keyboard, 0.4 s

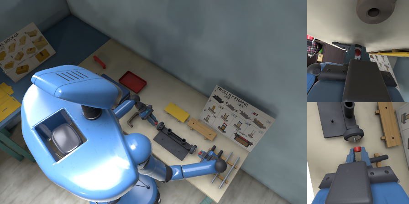R 299 1530 526, -29 78 56, 64 -28 71, 21. L -7 1562 776, 61 62 -49, 63 0 78, 21. Base. Camera 1593, -1 85 52, 100 1 0

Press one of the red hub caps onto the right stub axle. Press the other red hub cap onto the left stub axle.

R> a8 f23 w11 q3 l1 x21 L> x21
